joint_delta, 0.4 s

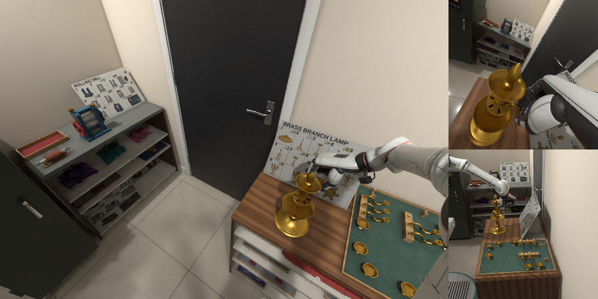R joints 0 23 100 29 68 -111, 604 150 972, -11 7 -99, 37 93 3, 3, tips 22 54 176, 33 79 177, 9 78 178, -14 60 80, -31 59 72. Torso joints 517. Base. Camera 13 201 1591, 63 40 -67, 53 -85 0

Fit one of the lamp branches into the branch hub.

R500502502503496497502t500499500i500501500m500501500r500499500l501500500 B500500500
